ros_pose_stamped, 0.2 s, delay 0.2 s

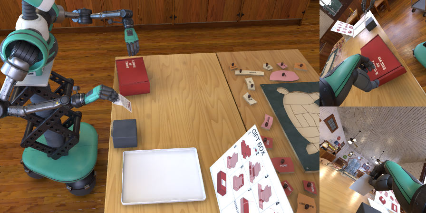R 432 -355 978, 88 -2 -47, 47 0 88, 0, tips 17 45 123, 24 54 125, 4 55 125, -12 51 120, -28 53 110. L 521 116 932, 3 1 -100, -10 99 0, 36, tips 15 -21 124, 21 -72 125, 4 -72 125, -12 -73 121, -27 -75 109. Base. Camera 518 -1470 1892, 8 74 -66, 99 -12 -1
right_pose: {position: {x: 0.4319, y: -0.3554, z: 0.9777}, orientation: {x: 0.610, y: 0.601, z: 0.359, w: 0.371}}
right_gripper: {position: 0.0000}
right_thumb: {thumb_x: 0.0166, thumb_y: 0.0450, thumb_z: 0.1231}
right_index: {index_x: 0.0242, index_y: 0.0542, index_z: 0.1252}
right_middle: {middle_x: 0.0037, middle_y: 0.0547, middle_z: 0.1250}
right_ring: {ring_x: -0.0121, ring_y: 0.0506, ring_z: 0.1200}
right_little: {little_x: -0.0277, little_y: 0.0528, little_z: 0.1096}
left_pose: {position: {x: 0.5208, y: 0.1156, z: 0.9317}, orientation: {x: -0.051, y: 0.999, z: 0.003, w: 0.014}}
left_gripper: {position: 0.0360}
left_thumb: {thumb_x: 0.0146, thumb_y: -0.0213, thumb_z: 0.1240}
left_index: {index_x: 0.0207, index_y: -0.0723, index_z: 0.1252}
left_middle: {middle_x: 0.0042, middle_y: -0.0723, middle_z: 0.1251}
left_ring: {ring_x: -0.0121, ring_y: -0.0729, ring_z: 0.1213}
left_little: {little_x: -0.0272, little_y: -0.0752, little_z: 0.1094}
base: {forward: 0.0000, left: 0.0000, turn_left: 0.000}

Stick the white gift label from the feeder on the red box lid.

right_pose: {position: {x: 0.4737, y: -0.2697, z: 0.9810}, orientation: {x: 0.604, y: 0.609, z: 0.363, w: 0.365}}
right_thumb: {thumb_x: 0.0186, thumb_y: 0.0728, thumb_z: 0.1080}
right_index: {index_x: 0.0200, index_y: 0.0379, index_z: 0.1170}
right_middle: {middle_x: 0.0045, middle_y: 0.0438, middle_z: 0.1190}
right_ring: {ring_x: -0.0121, ring_y: 0.0494, ring_z: 0.1201}
left_pose: {position: {x: 0.5517, y: 0.0811, z: 0.9224}, orientation: {x: -0.073, y: 0.997, z: 0.005, w: 0.015}}
left_gripper: {position: 0.0359}
left_thumb: {thumb_x: 0.0146, thumb_y: -0.0212, thumb_z: 0.1239}
left_index: {index_x: 0.0206, index_y: -0.0718, index_z: 0.1253}
left_middle: {middle_x: 0.0042, middle_y: -0.0727, middle_z: 0.1252}
left_ring: {ring_x: -0.0121, ring_y: -0.0728, ring_z: 0.1213}
left_little: {little_x: -0.0272, little_y: -0.0750, little_z: 0.1094}
base: {forward: 0.0001, left: 0.0000, turn_left: 0.000}
